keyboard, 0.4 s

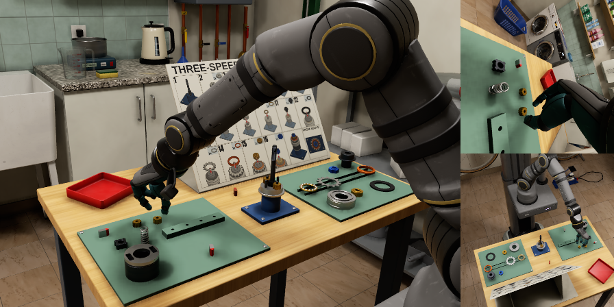R -130 387 723, 14 94 30, -91 0 42, 12, tips 13 22 105, 13 57 106, 5 36 62. Base. Camera 422, 1 36 93, 100 -3 0

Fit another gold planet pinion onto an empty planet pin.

> d1 w1 x1
